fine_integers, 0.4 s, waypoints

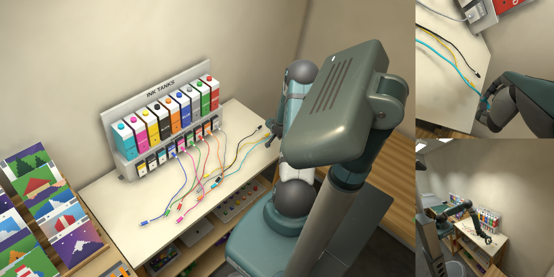R 373 -460 78, -18 -43 -88, 92 -39 0, 2, tips 18 34 106, 19 57 107, 7 45 63. Base. Camera -111 531 1197, 46 -50 -74, -73 -68 1
37342,-45972,7796,23430,15591,-5824,196,1760,3413,10607,1864,5706,10739,681,4511,6272,0,0,0

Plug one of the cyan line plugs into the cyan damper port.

36304,-49645,8997,23884,15053,-5947,0,1777,3715,10427,1968,5129,10442,683,4521,6275,4,0,1
